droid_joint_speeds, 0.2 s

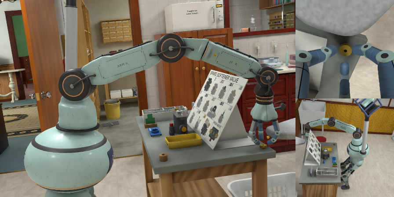R joints 13 61 49 8 65 88, 642 -135 35, 0 9 -100, -26 -96 -9, 32, tips 0 -24 146, 21 11 146, -20 12 146. Torso joints 278. Base. Camera 100 -1171 449, 11 97 -19, 99 -13 -9

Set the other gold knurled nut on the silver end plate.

[0.00, 0.10, -0.02, 0.00, -0.08, -0.01, 0.78, 0.000, 0.000, 0.000, 0.000, 0.000, 0.000, 0.000, 0.000, 0.000, 0.000, 0.000, 0.000, 0.00]
